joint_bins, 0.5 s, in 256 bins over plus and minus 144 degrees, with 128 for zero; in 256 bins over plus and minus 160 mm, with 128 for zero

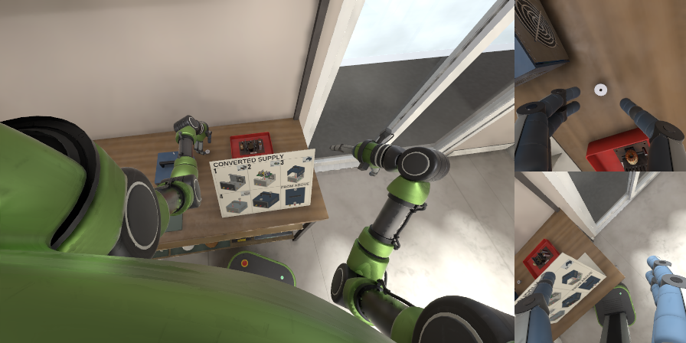R joints 4 5 131 45 -99 112, 523 -162 1238, 42 6 -91, -18 -97 -14, 126, tips 0 -75 146, 12 74 147, -12 74 147. L joints 30 21 59 26 -51 136, 579 473 924, -4 0 -100, 100 -5 -4, 56, tips 0 37 145, 12 -36 147, -12 -36 147. Torso joints 838. Base. Camera 94 22 1824, 43 15 -89, 33 -94 0

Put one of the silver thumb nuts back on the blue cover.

128 128 128 128 128 128 255 128 128 128 128 128 128 128 128 128 128 130 121 130 133 125 59 128 116 128 128 140 128 128 140 128 128 128 128 128
